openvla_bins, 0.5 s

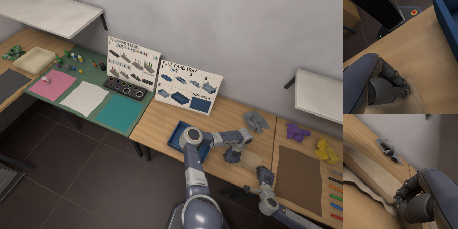R 522 341 967, 18 9 98, 35 -94 2, 0, tips 16 48 121, 22 56 125, 5 49 123, -12 49 122, -27 51 109. L 340 254 1007, 4 18 98, 25 -95 17, 0, tips 12 -44 125, 22 -48 125, 3 -51 127, -13 -47 122, -28 -50 109. Base. Camera 1004, 5 -50 -86

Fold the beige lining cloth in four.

128 132 128 128 128 128 0 128 122 130 128 133 129 127 131 129 128 131 128 128 131 128 127 131 128 128 128 128 1 127 136 131 129 122 130 128 124 129 128 125 128 127 126 128 128 128 128
